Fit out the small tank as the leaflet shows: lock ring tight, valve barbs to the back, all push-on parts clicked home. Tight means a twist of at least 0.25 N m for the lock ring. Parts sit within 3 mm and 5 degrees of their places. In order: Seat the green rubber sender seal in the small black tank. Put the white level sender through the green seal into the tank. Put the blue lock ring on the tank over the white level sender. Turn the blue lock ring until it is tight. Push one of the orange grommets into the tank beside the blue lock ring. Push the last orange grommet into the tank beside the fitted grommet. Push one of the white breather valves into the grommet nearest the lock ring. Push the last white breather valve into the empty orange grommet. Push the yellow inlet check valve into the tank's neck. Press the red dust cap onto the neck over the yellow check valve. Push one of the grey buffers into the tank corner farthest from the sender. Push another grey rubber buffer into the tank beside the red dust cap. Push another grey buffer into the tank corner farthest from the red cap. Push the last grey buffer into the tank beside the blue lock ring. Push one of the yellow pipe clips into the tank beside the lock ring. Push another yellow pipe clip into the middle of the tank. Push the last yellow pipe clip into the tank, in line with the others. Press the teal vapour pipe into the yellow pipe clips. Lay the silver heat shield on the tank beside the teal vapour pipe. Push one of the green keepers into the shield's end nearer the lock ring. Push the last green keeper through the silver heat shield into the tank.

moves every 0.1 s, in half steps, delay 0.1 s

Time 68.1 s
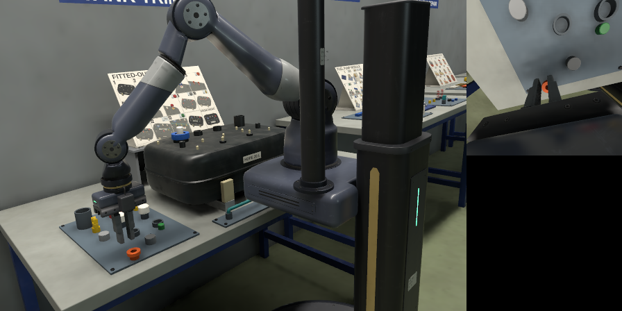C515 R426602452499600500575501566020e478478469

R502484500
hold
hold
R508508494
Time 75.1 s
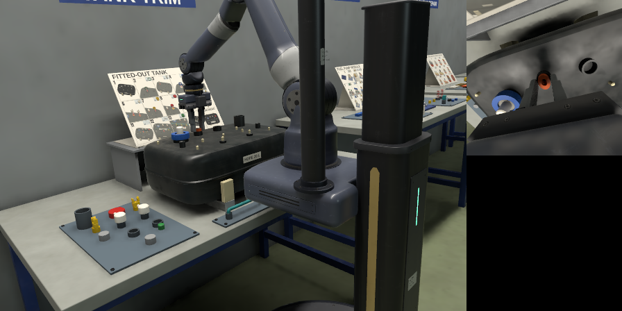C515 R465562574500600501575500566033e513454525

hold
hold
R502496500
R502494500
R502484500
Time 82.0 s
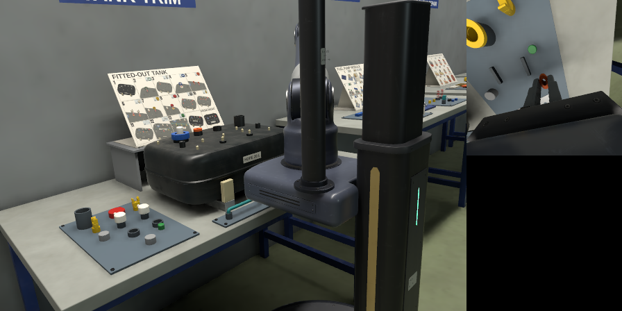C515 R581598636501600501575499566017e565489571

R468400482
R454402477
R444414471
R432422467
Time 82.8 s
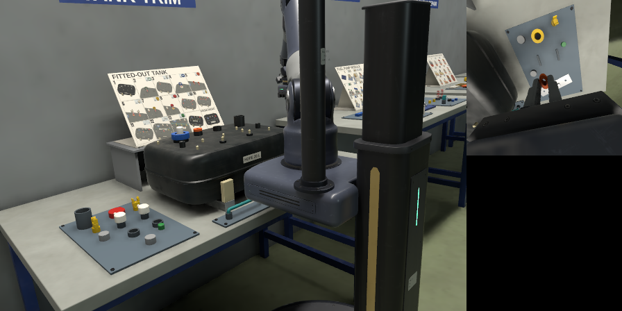C515 R556563624501600501575499566017e552463552

R411456455
R409462455
R405466453
R405470453
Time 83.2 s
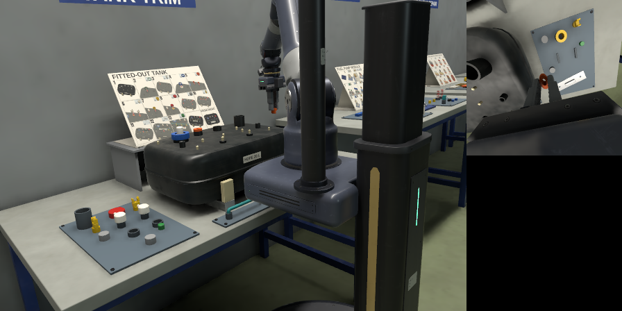C515 R536554615501600501575499566017e543455542

R405472453
R405476453
R405478453
R403480453
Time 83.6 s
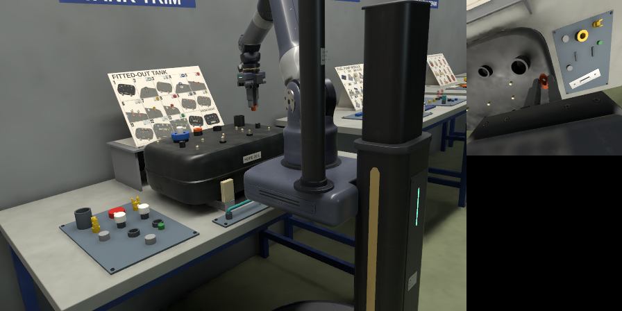C515 R515549605501600501575499566017e536451533

R403484451
R403492451
R407502453
R415522459
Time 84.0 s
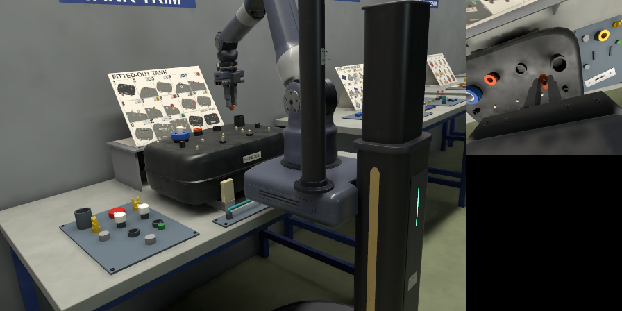C515 R494546595501600501575499566017e530450528

R430540467
R460544481
R484538490
R500522498
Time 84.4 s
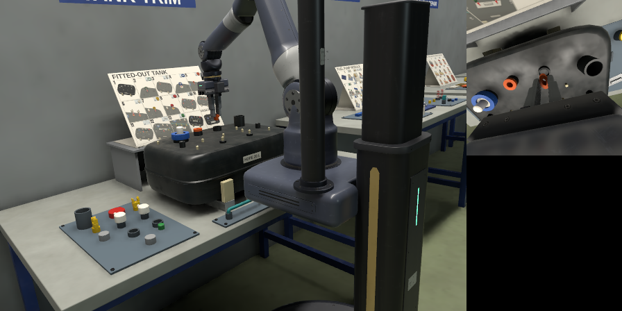C515 R481553589501600501575499566017e522452528

hold
hold
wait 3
R504500500
hold
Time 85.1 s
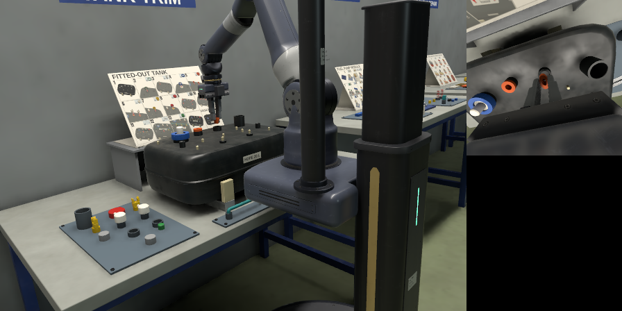C515 R481556589500600501575499566017e522452529

hold
hold
R502506500
R502516498
R502522498
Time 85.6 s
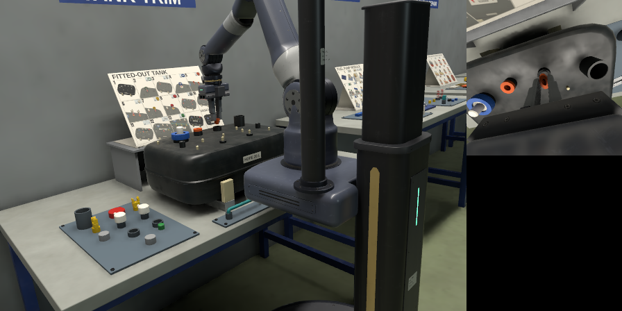C515 R481557589500600501575499566017e522453530

R502520500
R502518500
R500516500
hold
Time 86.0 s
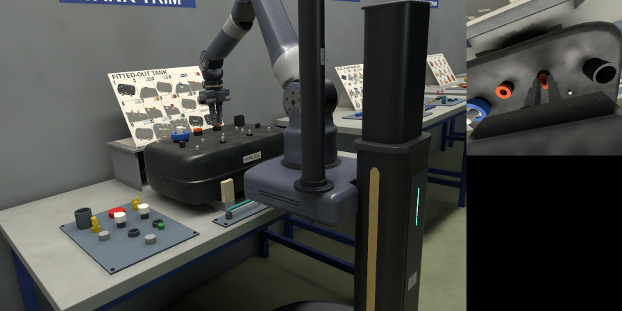C515 R482562589500600500575499566017e520454531

hold
R502504500502500500527
hold
hold
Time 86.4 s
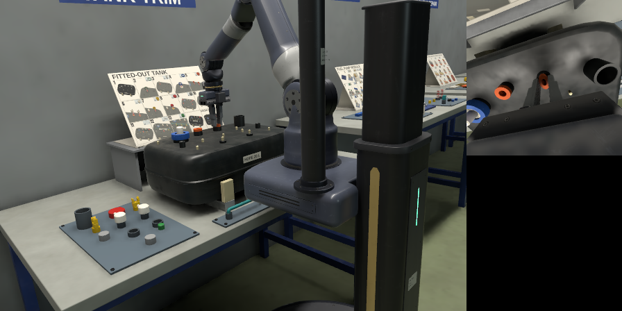C515 R482562589500600501575499566018e520454532

R500500498
hold
hold
hold
R502496500
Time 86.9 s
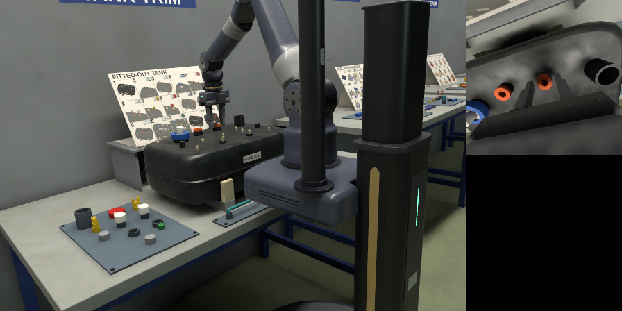C515 R481563589500600501575499566044e520454532

R502490500
R502476500
R500462496
R490442486
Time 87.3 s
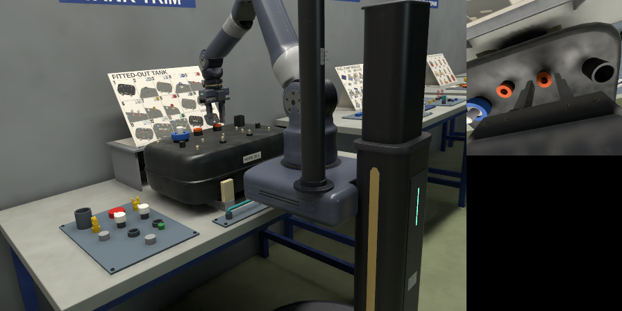C515 R482559589500600501575499566044e521453531

R480430470498500500503
R463438447
R451458427
R443476417
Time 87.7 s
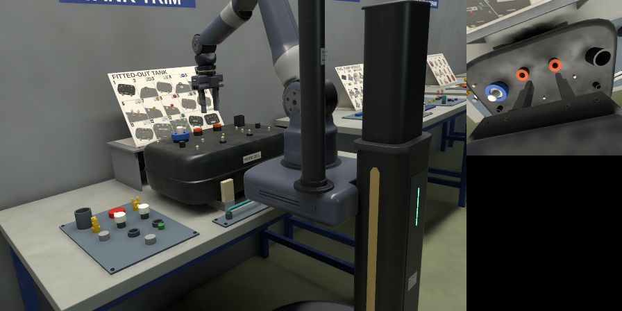C515 R475546580500600501575499566047e523449523

R441490415500500502500
R439500415
R441504415
R441510415
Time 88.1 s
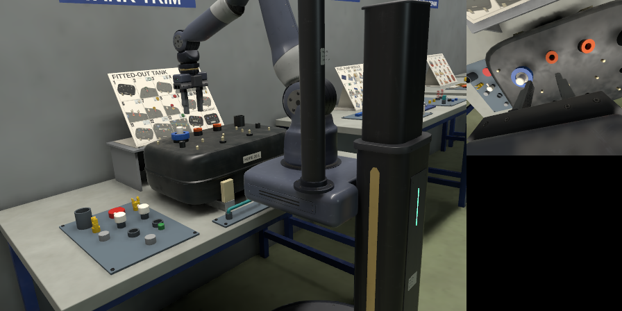C515 R462545562500600501575499566047e521447515

R441512415500498500500
R439516415
R441518417
R441522417498500502500
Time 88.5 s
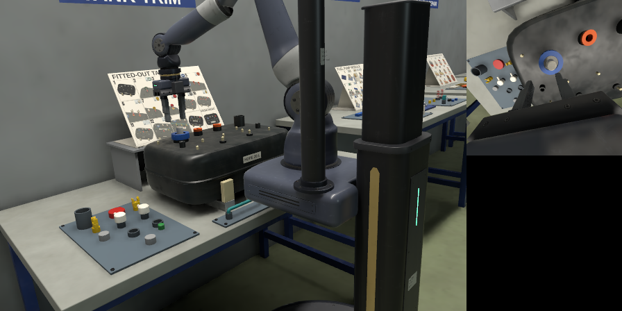C515 R448548543500600502575499566047e515448509

R443522417
R443526417
R443530419
R445534421
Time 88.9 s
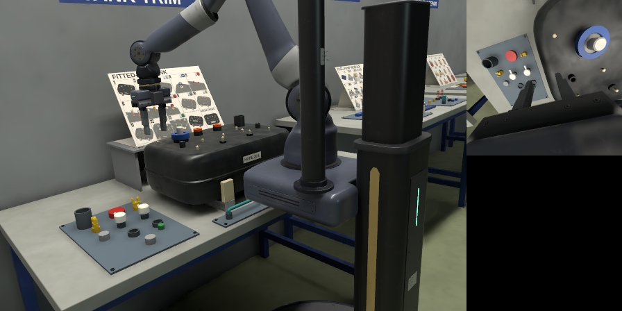C515 R435553525500600501575499566047e506451505

R445540421
R447546425
R449552429
R453560433
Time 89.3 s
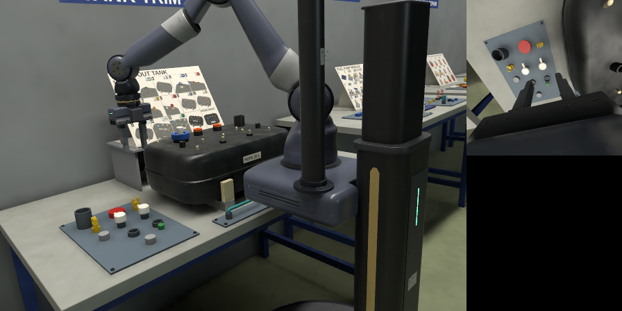C515 R422563508500600501575499566047e495458499

R457570439498498502500
R465582446
R471586458
R482588472
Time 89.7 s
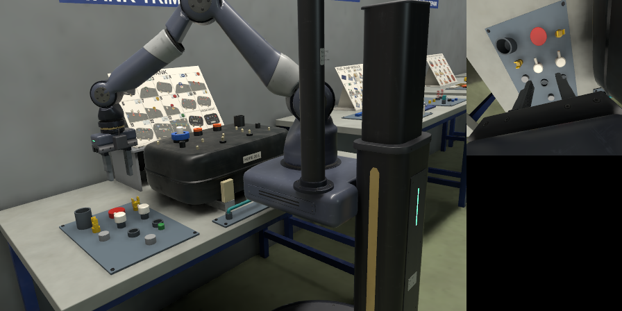C515 R414577497499600501574500567047e482468494

R490588484
R496568492
R500544498
R502522500
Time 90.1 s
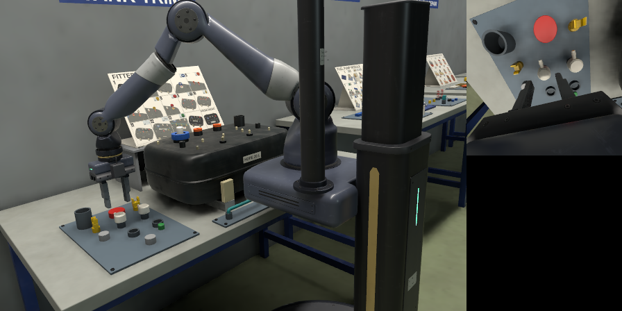C515 R411596492499600500574500567047e473479492

hold
hold
hold
R502508502500502500500
R502518502500504500500
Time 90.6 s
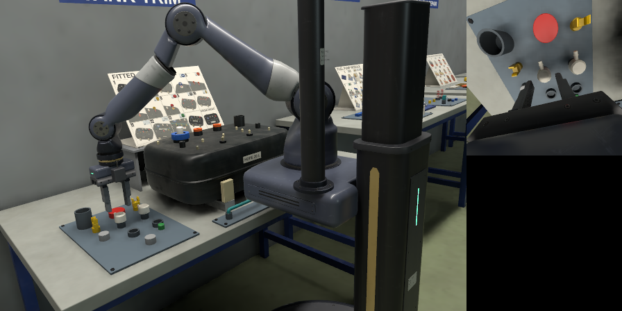C515 R411598492499600500574501567047e472480492

R502528500
R502528500
R502526500
R502520500
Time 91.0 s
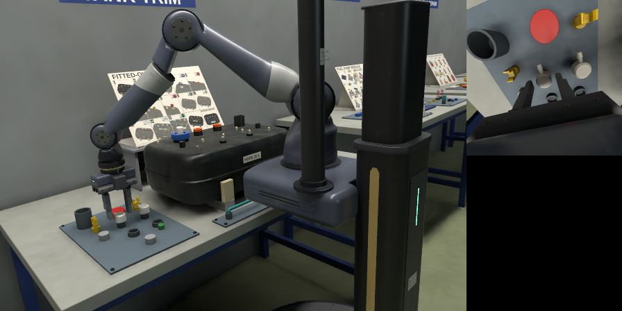C515 R411604492499600500575501566047e470484492

R502512500
hold
hold
R502498500500500500460
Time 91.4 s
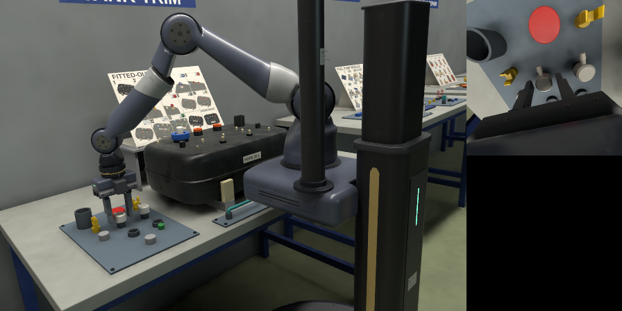C515 R411607492499600500575501566047e469486492

R502498500500500500460
R502498500500500500460
hold
hold
